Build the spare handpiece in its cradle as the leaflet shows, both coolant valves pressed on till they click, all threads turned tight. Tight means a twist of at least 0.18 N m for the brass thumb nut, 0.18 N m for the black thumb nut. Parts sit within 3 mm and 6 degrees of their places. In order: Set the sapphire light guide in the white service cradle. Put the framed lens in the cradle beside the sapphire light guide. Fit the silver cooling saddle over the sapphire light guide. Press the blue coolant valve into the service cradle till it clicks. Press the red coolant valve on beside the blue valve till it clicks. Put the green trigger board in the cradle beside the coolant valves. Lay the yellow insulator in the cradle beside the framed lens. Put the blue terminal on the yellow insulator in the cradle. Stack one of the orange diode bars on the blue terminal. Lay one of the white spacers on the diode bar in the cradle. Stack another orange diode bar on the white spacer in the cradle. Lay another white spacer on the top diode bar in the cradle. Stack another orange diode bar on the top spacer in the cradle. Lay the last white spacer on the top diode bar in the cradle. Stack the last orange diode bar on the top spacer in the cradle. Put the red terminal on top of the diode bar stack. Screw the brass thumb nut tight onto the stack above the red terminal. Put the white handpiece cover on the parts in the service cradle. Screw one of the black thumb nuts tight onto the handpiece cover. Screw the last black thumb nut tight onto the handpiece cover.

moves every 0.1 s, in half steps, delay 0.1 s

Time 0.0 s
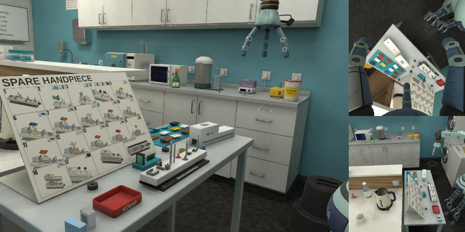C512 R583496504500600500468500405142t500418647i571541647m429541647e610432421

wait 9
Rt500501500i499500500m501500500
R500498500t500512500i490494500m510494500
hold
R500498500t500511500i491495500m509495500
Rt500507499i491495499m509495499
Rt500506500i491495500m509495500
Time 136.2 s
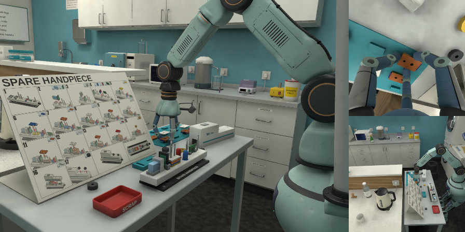C512 R498578501500600500438500421030t500478646i521511646m480511646e547455461

R501452482
R502436463498498499500
R505436439t500504499i490498497
R508448417500498500500
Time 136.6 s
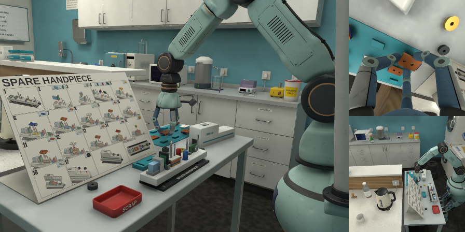C512 R498570499500600500439500421030t500478646i521511646m480511646e551450457

R508462400500498500500
R508474396498498499500
R508480396498498499500i490497496m510497496
R508482396498496499500
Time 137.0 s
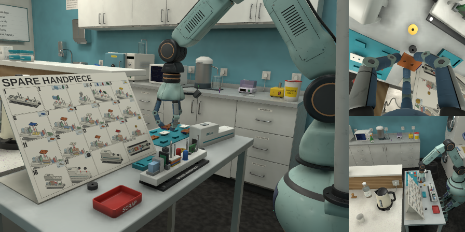C512 R500560477500600500440500420030t500478646i521512647m479511647e559441445

R508480394
R508480394498498499500
R508480396
R508482396498498501500
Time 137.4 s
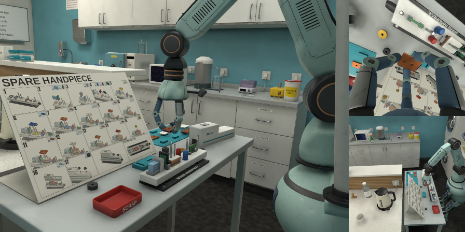C512 R502555454500600500442500419030t500478646i521512646m479511647e565436436

R507486404
R506488416496498499500
R503496440t500502499i491497497m510498496
R499504466498498499500
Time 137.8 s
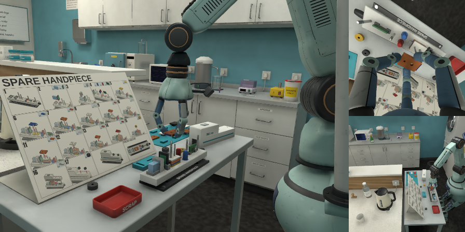C512 R503552436500600500442500418030t500478646i521512646m479511647e570433430

R500504485
Ri490497496
R500500500m510498496
hold
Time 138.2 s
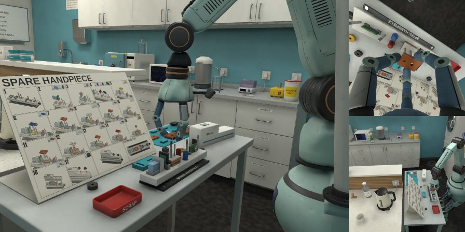C512 R504553429500600499443499418030t500478646i521512647m480512646e569433429

hold
R500504500498500501500
R500508500
R500508500i490498496
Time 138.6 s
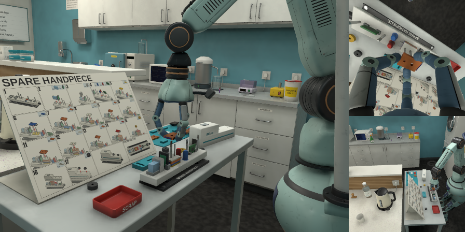C512 R503553429500600498443498418030t500478646i521512646m480512646e569433429

R500506500498500499500
R500504500
R500504500
R500504500
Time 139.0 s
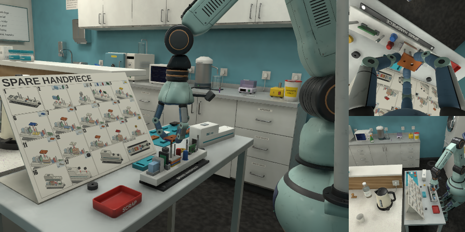C512 R503554429500600497443497418030t500478646i521512646m480512646e568434430

R500504500
R500506500
R500508500
R500510500
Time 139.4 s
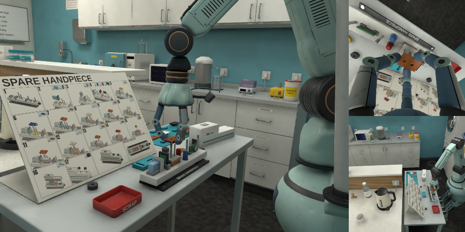C512 R503555429500600497443497418030t500478646i521512646m480512646e568434430

R500510500
R500508500t500502499
R500508500
R500506500
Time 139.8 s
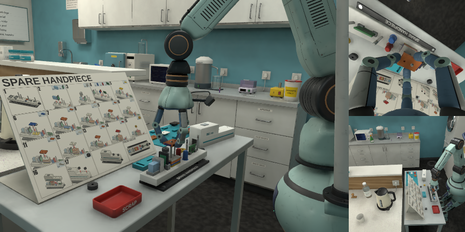C512 R503558429500600497443497418030t500478646i521512646m480512646e566435430

R500506500
R500508500
R500508500
R500510500
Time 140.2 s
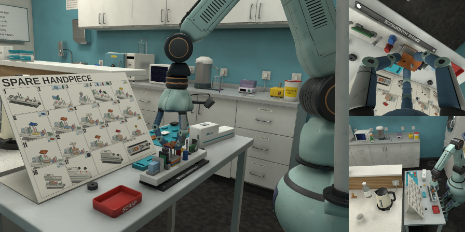C512 R503559429500600497443497418031t500478646i521512646m480512646e565435430

R500510500
R500510500
R500510500
R500510500
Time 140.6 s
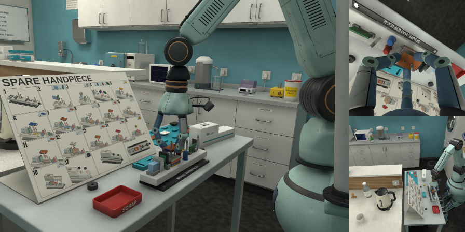C512 R503562429500600497443497418031t500478646i521512646m480512646e563436430

R500510500
R500510500
R500512500
R500510500
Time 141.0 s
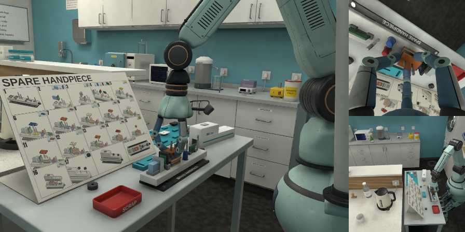C512 R503564429500600497443497418031t500478646i521512646m480512646e562437430

R500510500
R500510500
R500508500
R500504500
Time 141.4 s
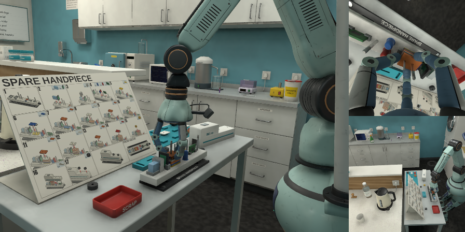C512 R503566429500600497443497418031t500478646i521512646m480512646e560437430

hold
hold
R500500500t500501500i492499498m508499498
Ri497500499m503500499
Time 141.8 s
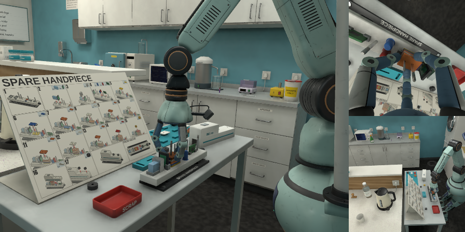C512 R503567429500600497443497418031t500478646i521512646m480512646e559438430

Rt500499500i501501500m499501500
Rt500497500i502501500m498501500
Ri502501500m498501500
hold
hold
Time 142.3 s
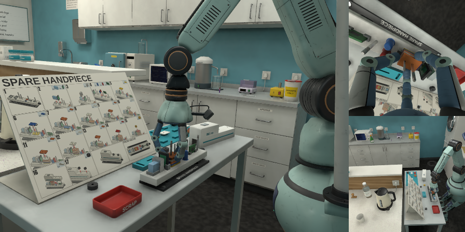C512 R503567429500600497443497418036t500475646i523513647m477513647e559438430

Rt500499500
Rt500498500m499501500
hold
Rt500499501
R500498500
R500488500
R500476500t500498500i501501500m499501500
R500456500
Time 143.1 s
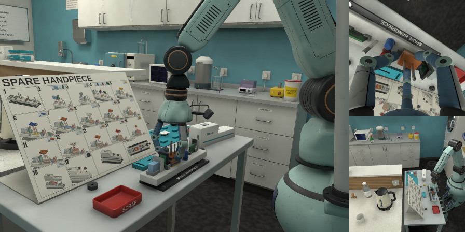C512 R503566429500600497443497418039t500473647i524513647m476514647e560437430

R501438502
R500440506
R499454516
R497480539
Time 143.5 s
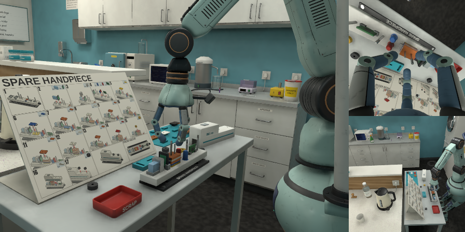C512 R503555430499600497443497418042t500471647i525514647m475515647e568434430

R495504561
R492518579502500501500
R492522591
R492524598
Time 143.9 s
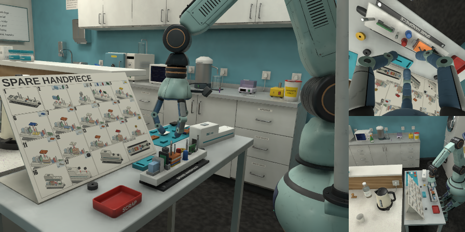C512 R503553439500600497443497418042t500471647i525514647m475515647e568434433

R491524602
R494524600502500499500
R492524598
R492524598
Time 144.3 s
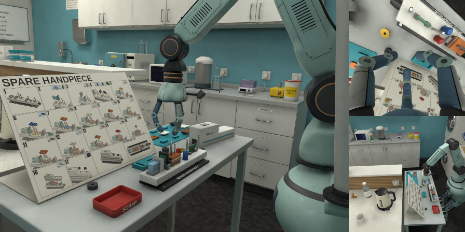C512 R501559463500600497443497418042t500471647i525514647m475515647e561439440

R492524600504500501500
R492524600
R492522598
R492524600
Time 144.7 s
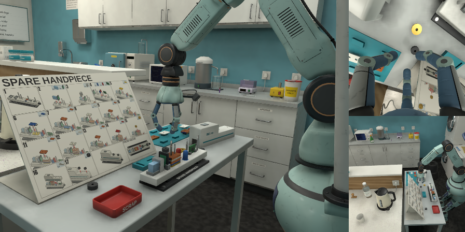C512 R499563482500600498443498418042t500471647i525514647m475515647e555445450

R492524600
R492524598
R493522596504500499500
R493522588
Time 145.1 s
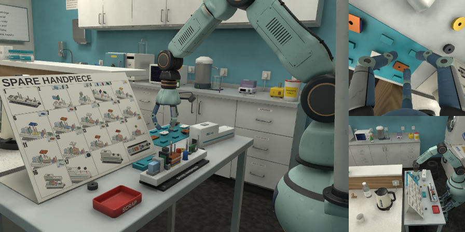C512 R497569506500600498443498418042t500471647i525514647m475515647e550454462

R495518576
R496512555
R497508532
R498504514
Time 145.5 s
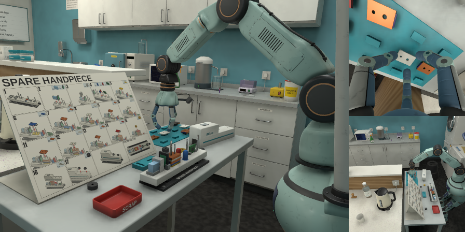C512 R496572522500600499443499418042t500471647i525514647m475515647e547463471

hold
hold
R499506498500498500500
R497514497
